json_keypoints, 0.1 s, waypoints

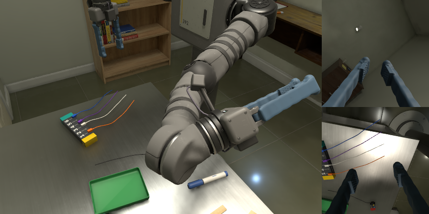R 439 -98 236, -2 11 -99, -98 -20 0, 70. L 425 591 437, -91 28 30, 41 63 66, 24. Camera 844 733 700, -47 -61 -64, -79 61 0
{"right": {"points": [441.6, -111.8, 355.1, 483.5, -89.5, 236.1, 395.2, -107.3, 235.7]}, "left": {"points": [534.6, 558.1, 400.7, 434.2, 605.1, 451.5, 416.2, 577.4, 422.6]}}

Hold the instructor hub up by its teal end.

{"right": {"points": [469.5, -116.7, 336.6, 511.9, -108.4, 215.9, 423.7, -90.4, 219.8]}, "left": {"points": [566.2, 534.7, 391.8, 491.4, 552.1, 486.5, 463.0, 536.3, 456.9]}}
